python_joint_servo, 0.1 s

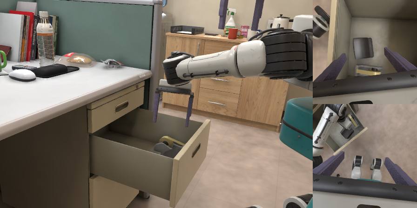R joints 129 -13 -94 43 -54 109 -119, 432 85 579, 0 0 -100, 0 -100 0, 128. L joints 70 25 -72 56 68 -109 -5, 519 276 192, -30 19 -93, 55 84 0, 121. Torso joints 115. Camera -418 703 619, 88 -34 -33, -34 -94 6
right.servo_j([2.258, -0.227, -1.634, 0.749, -0.940, 1.897, -2.080])
right.gripper.move(0.128)
left.servo_j([1.228, 0.432, -1.250, 0.976, 1.192, -1.899, -0.081])
left.gripper.move(0.121)
torso.move(0.115)

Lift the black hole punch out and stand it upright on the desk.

right.servo_j([2.257, -0.226, -1.633, 0.750, -0.939, 1.897, -2.079])
left.servo_j([1.184, 0.365, -1.268, 0.854, 1.153, -1.827, -0.118])
left.gripper.move(0.126)
